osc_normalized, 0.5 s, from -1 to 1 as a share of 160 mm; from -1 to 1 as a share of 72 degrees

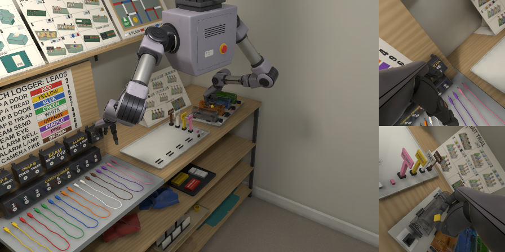R 265 -362 118, -6 -21 -97, 89 43 -15, 3, tips 15 33 123, 21 59 125, 5 45 63, -12 43 55, -28 40 51. L 246 377 204, 0 0 -100, -100 0 0, 96, tips 15 12 123, 26 -105 124, 5 -106 125, -16 -106 122, -40 -102 103. Base. Camera -1077 1075 1060, 64 -59 -49, -69 -73 -2

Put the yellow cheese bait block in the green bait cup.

[0.132, -0.585, 0.004, -0.101, 0.063, -0.493, 1.00, 0.000, 0.000, 0.000, 0.000, 0.000, 0.000, 0.000, 0.000, 0.000, 0.000, 0.000, 0.000, 0.000, 0.000, 0.000, 0.000, 0.000, 0.000, 0.000, 0.000, 0.000, -1.00, 0.000, 0.000, 0.000, 0.000, 0.000, 0.000, 0.000, 0.000, 0.000, 0.000, 0.000, 0.000, 0.000, 0.000, 0.000, 0.000, 0.000, 0.000]
